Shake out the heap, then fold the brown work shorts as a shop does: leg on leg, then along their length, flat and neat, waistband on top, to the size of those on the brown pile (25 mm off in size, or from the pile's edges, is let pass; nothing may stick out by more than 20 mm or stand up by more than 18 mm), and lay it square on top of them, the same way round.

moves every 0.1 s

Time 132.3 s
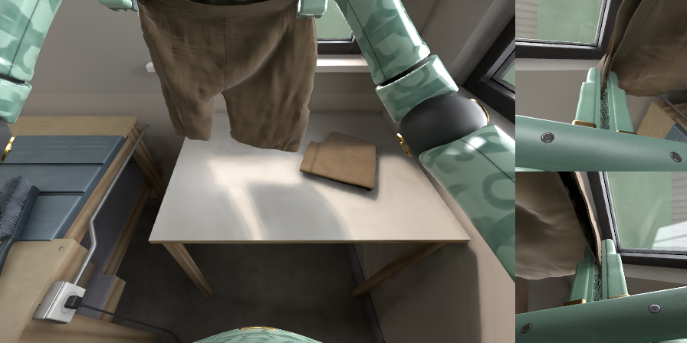C548 R522522398500543590500410543004e561545306 L437522399501542591500591458004e404541299 E500548

B523500500
B524500500
B524500501
B523500500
B522500500
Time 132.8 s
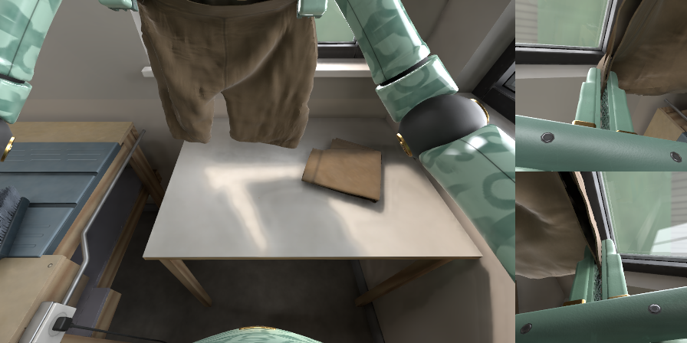C548 R522522398500543590500410543004e561545306 L437522399501542591500591458004e404541298 E500548

B521500500
B519500501
B516500500
B514500500
B511500500
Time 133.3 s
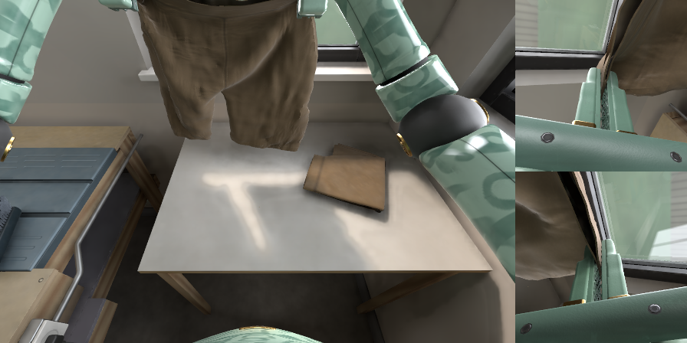C548 R522522398500543590500410543004e562545307 L437522399501542591500591458004e404541299 E500548

B507500500
B503500500
hold
hold
hold
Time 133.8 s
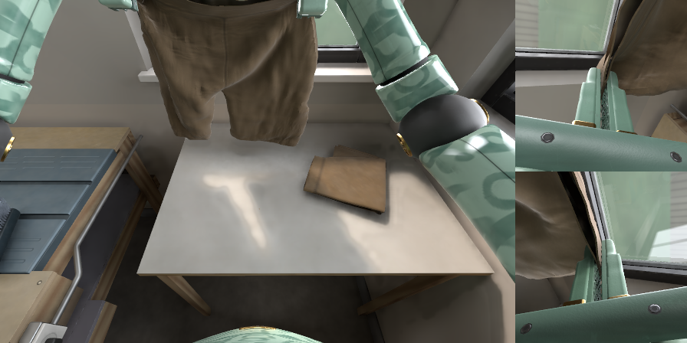C548 R522522398500543590500410543004e561545308 L437522399501542591500591458004e404541300 E500548

hold
hold
hold
hold
hold
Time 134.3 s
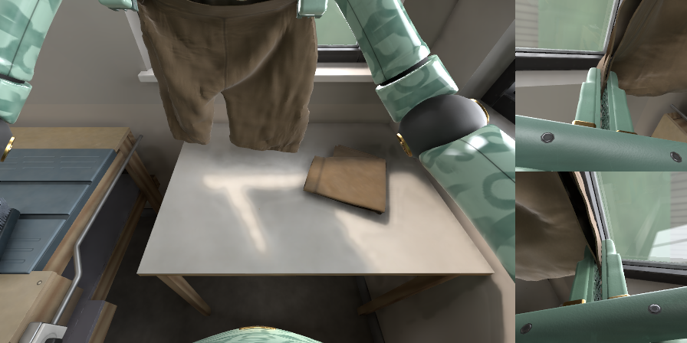C548 R522522398500543590500410543004e561545307 L437522399501542591500591458004e404541300 E500548

hold
hold
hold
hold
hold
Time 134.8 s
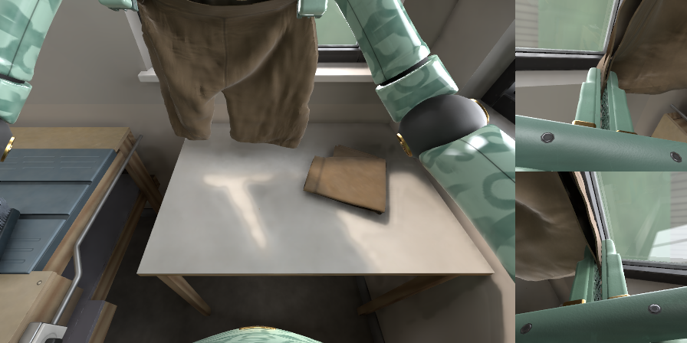C548 R522522398500543590500410543004e561545307 L437522399501542591500591458004e404541300 E500548

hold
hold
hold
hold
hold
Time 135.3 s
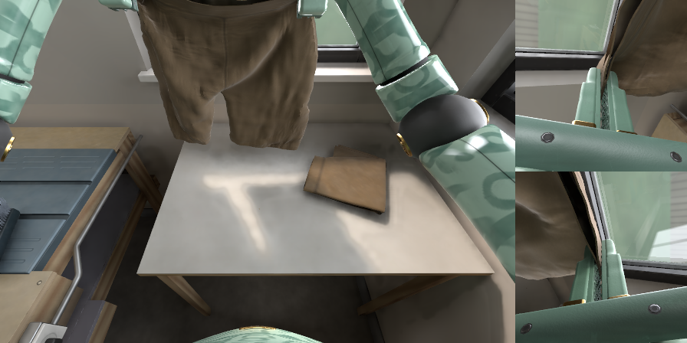C548 R522522398500543590500410543004e561545307 L437522399501542591500591458004e404541300 E500548

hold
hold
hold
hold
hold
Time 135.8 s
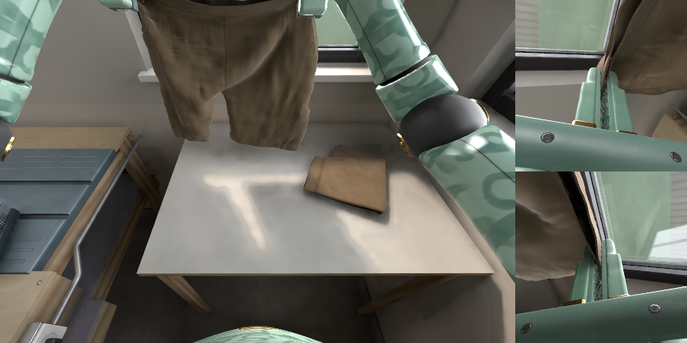C548 R522522398500543590500410543004e561545307 L437522399501542591500591458004e404541300 E500548

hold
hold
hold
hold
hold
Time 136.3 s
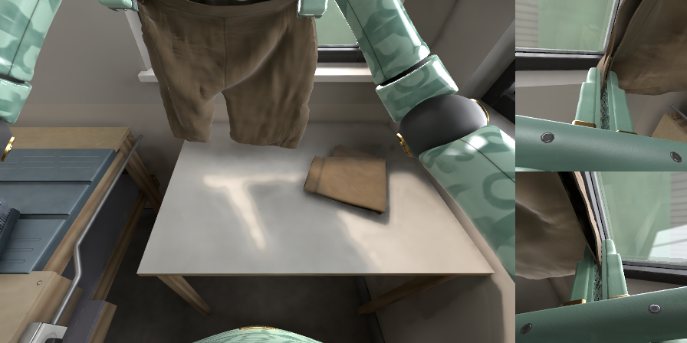C548 R522522398500543590500410543004e561545307 L437522399501542591500591458004e404541300 E500548

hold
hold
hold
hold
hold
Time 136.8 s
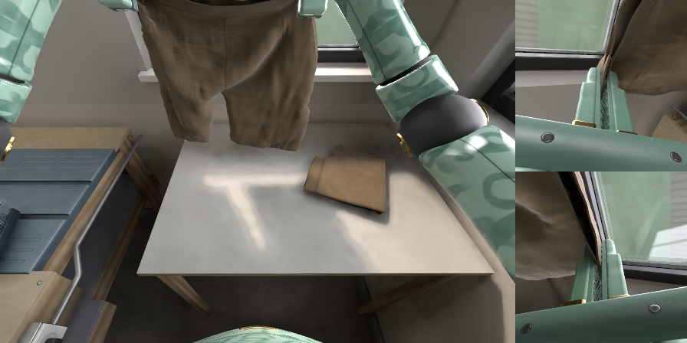C548 R522522398500543590500410543004e561545307 L437522399501542591500591458004e404541300 E500548

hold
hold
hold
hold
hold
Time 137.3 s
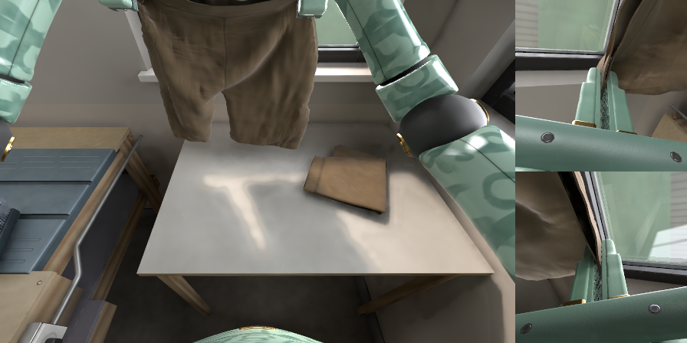C548 R522522398500543590500410543004e561545307 L437522399501542591500591458004e404541300 E500548

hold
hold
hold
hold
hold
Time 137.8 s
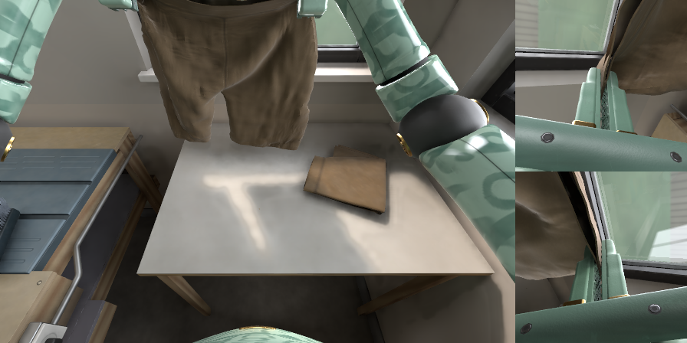C548 R522522398500543590500410543004e561545307 L437522399501542591500591458004e404541300 E500548

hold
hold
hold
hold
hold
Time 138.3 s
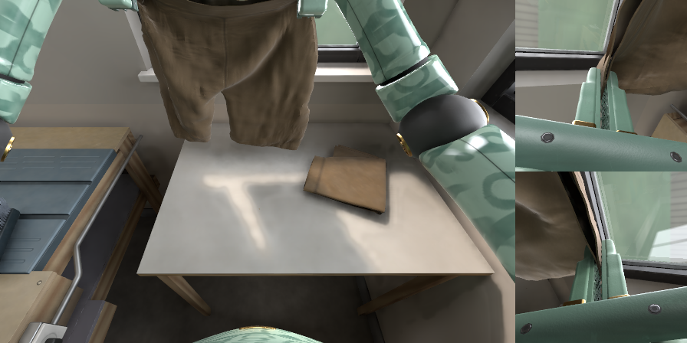C548 R522522398500543590500410543004e561545307 L437522399501542591500591458004e404541300 E500548

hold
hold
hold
R500502485494500500500 L500502485494500500500
R500505472488500500500 L500506472488500500500
R500506465484500500500 L500506465485500500500
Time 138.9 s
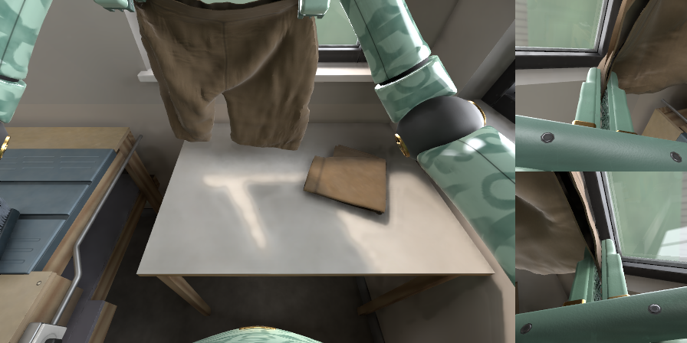C548 R522523393500550587500413550004e560545307 L437524393501550587500587450004e403541299 E500548

R501506464484501500500 L500506464484500500500
R500507464483501500500 L500507465483499500500
R500507465483501500500 L500508466483499500500
R500506469485500500500e482500499 L500506469485500500500
R500504472488500500500e495494501 L500505472487500500500
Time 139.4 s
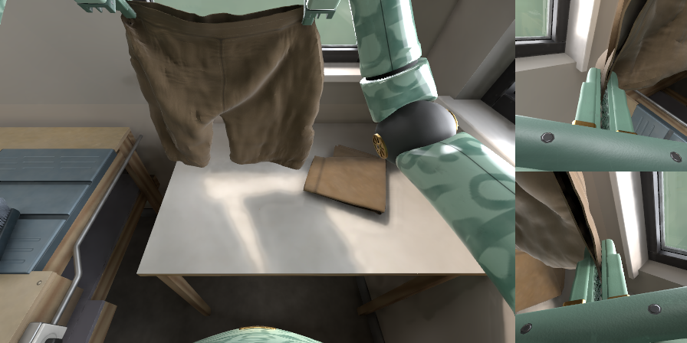C548 R522527376500572570500430572004e553547307 L437527376501571570500570429004e400536298 E500548

R500502473488500500500e525480502 L500505473487500500500
R501503471487500500500e546462502 L500506470485500500500
R503505467484501501500e551454497 L501507466483500500500
R503506463482501501500 L501507464483500500500
R502505466484500501500e532459490 L500505467485500500500
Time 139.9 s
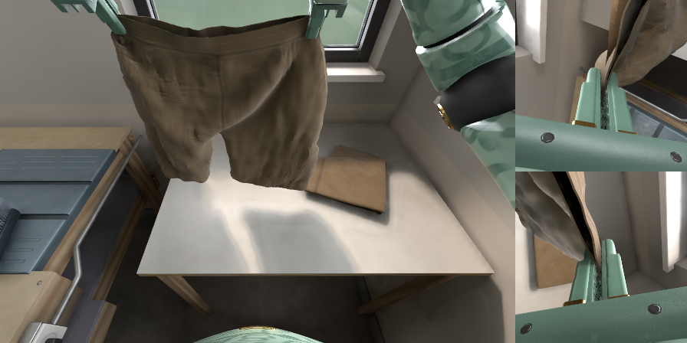C548 R522530360501586550500450586004e570530306 L437530361500587550500550413004e395527294 E500548

R501503479490500501500 L499503480491500500500
hold
L500500499
L500499500499500500500
hold
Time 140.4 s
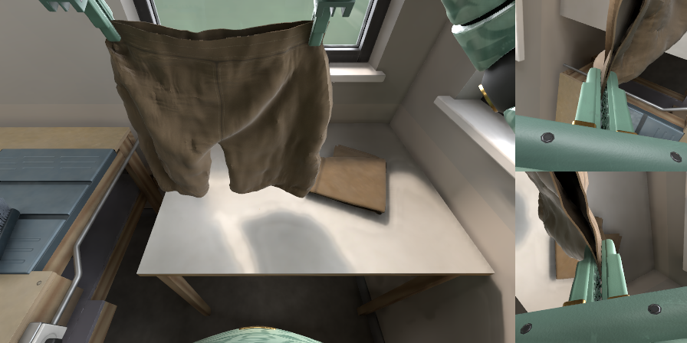C548 R523531355500590543501457590004e575524304 L437531356500590543499543410004e393524292 E500548

hold
hold
hold
hold
R500457499e493456490 L500457499
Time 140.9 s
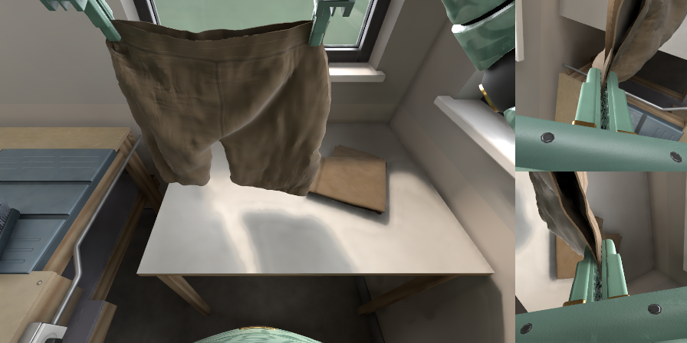C548 R523531355500590543501457590004e575524304 L437531356500590543499543410004e393523292 E500548

R500415499e482416474 L500415498
R501443497e491441479 L500444495e515452490
R502525496e517510501 L500529495e482510493
R501563501e527541512 L499565502500500500500
R499505506e502502500 L499507506
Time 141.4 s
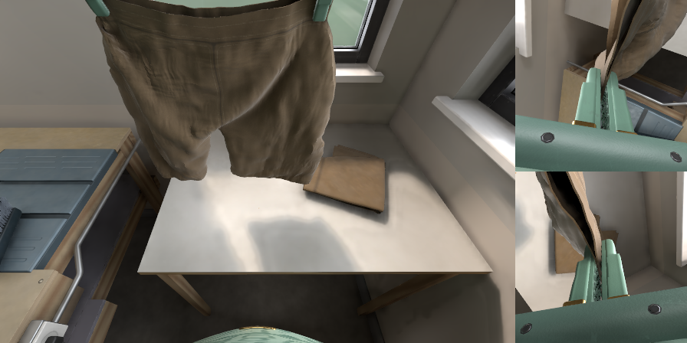C548 R523524355500590543501457590004e577512301 L437524356500590544499544410004e394515290 E500548

R500438502e474459487 L500438502
R501462493 L501462493
R501540490 L502541491
R500557500 L500559501
R499490508 L498491508
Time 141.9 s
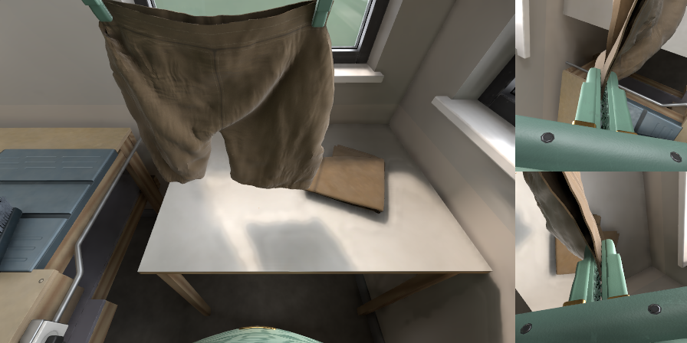C548 R523525355500590543500457590004e577512301 L437524356500590543499543410004e393515290 E500548

R500435503 L499437502
R501476492e491488497 L501477491e505482495
R501552491e520539513 L502553491
R500574501e525549515 L500575502
R499543508 L499543508
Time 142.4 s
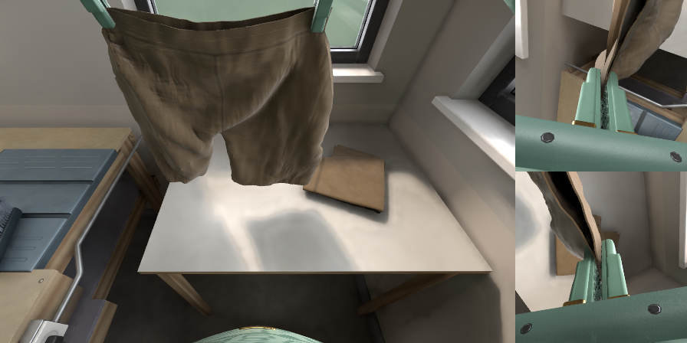C548 R523528355500590543501457590004e578515302 L437528356500590543499543410004e392516289 E500548

L499511502
L501498493
hold
hold
hold
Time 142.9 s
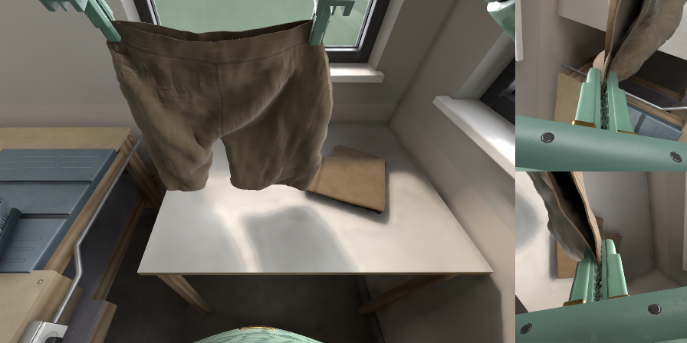C548 R523530355500590543501457590004e579516302 L437530356500590543499543410004e391518289 E500548

hold
hold
hold
hold
hold
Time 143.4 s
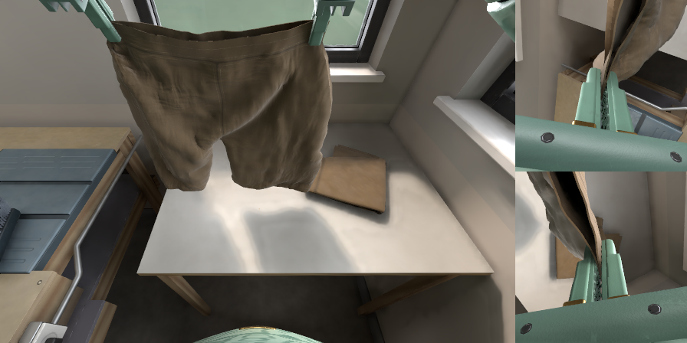C548 R523531355500590543501457590004e579516302 L437531356500590543499543410004e391518289 E500548

hold
L499499500
R500499499
hold
hold
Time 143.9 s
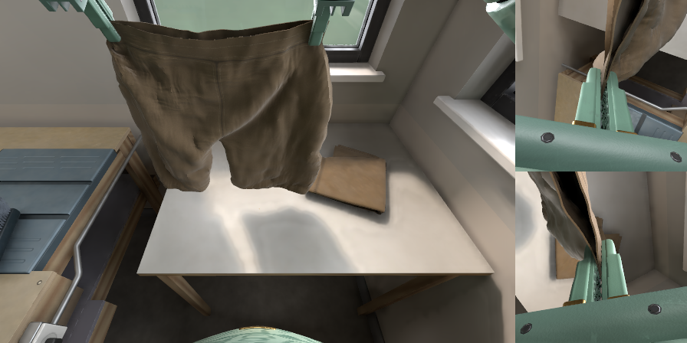C548 R523531355500590543501457590004e579516302 L437531356500590543499543410004e391518289 E500548

hold
hold
hold
hold
hold
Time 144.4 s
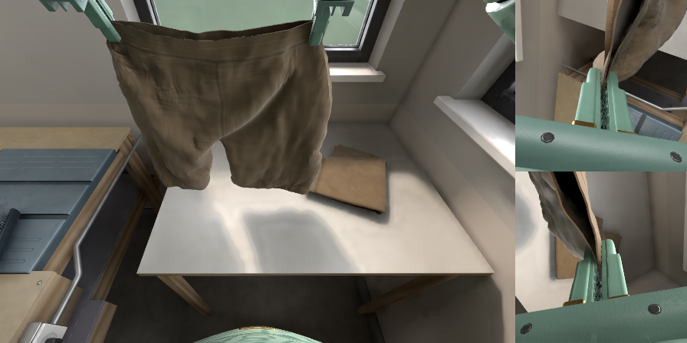C548 R523531355500590543501457590004e579516302 L437531356500590543499543410004e391518289 E500548

hold
hold
hold
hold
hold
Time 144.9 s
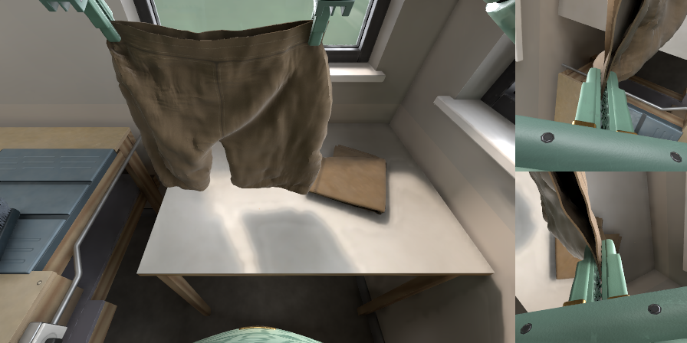C548 R523531355500590543501457590004e579516302 L437531356500590543499543410004e391518288 E500548

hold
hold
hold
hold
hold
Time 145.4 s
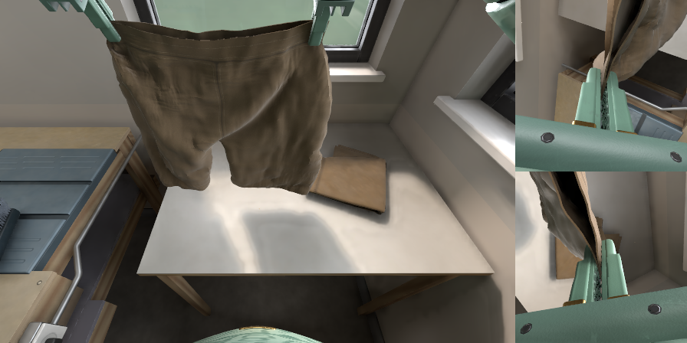C548 R523531355500590543501457590004e579516302 L437531356500590543499543410004e391518288 E500548

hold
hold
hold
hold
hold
